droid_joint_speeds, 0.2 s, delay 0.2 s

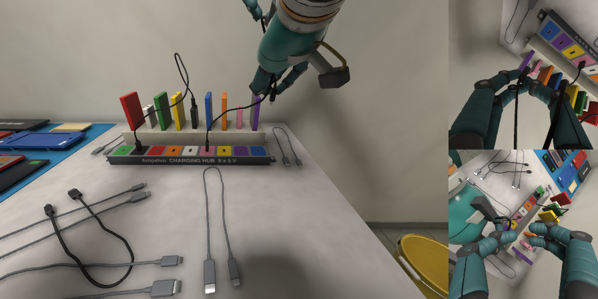R joints 86 51 -51 86 109 -80 4, 509 -55 300, 0 57 -82, 65 63 44, 16, tips 0 -17 130, 12 16 131, -12 16 131. L joints 87 19 -70 100 31 -94 34, 515 -93 199, 75 -7 -65, -30 84 -45, 0, tips 0 6 144, 12 -11 147, -12 3 143. Torso joints 484. Base. Head 0 33. Camera 197 0 260, 84 0 -54, 0 -100 0

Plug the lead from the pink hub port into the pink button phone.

[0.06, 0.25, 0.06, -0.02, 0.18, -0.20, -0.40, 0.87, 0.000, 0.000, 0.000, 0.000, 0.000, 0.000, 0.000, 0.000, 0.000, -0.02, 0.01, 0.01, 0.01, 0.01, -0.06, 0.05, 1.00, 0.000, 0.000, 0.000, 0.000, 0.000, 0.000, 0.000, 0.000, 0.000, 0.005, 0.000, 0.000, 0.00, 0.00, 0.00]
